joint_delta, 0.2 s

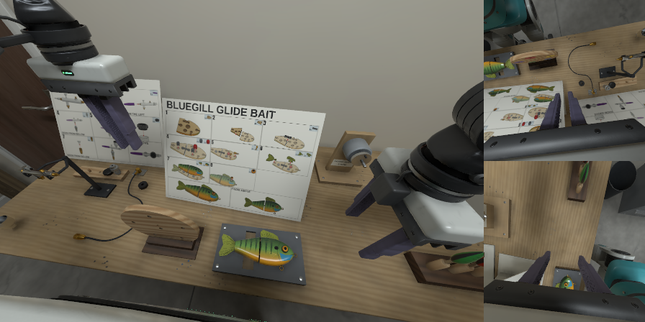R joints 128 57 -113 137 -69 83 -15, 300 -210 132, 0 -1 -100, -100 1 0, 70. L joints 130 59 -107 107 114 -101 -135, 400 295 227, 0 0 -100, 4 100 0, 19. Torso joints 389. Base. Head 7 46. Camera 150 10 459, 69 8 -72, 12 -99 0

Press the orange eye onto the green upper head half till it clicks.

done
